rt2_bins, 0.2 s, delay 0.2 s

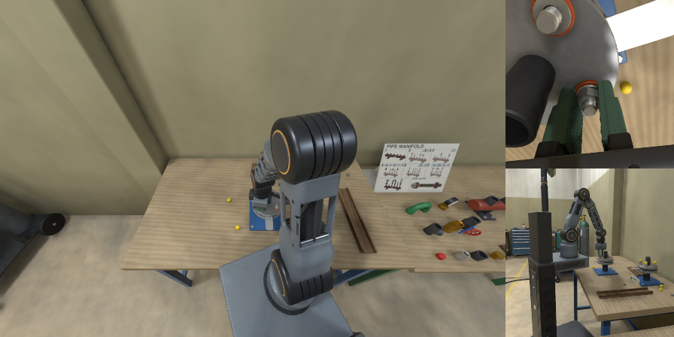R 346 -25 970, 0 0 -100, -87 49 0, 18. Base. Head -21 48. Camera 14 138 1610, 63 -24 -74, -36 -93 0

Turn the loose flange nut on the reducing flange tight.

0 128 128 128 128 128 124 254 128 128 128 128 128
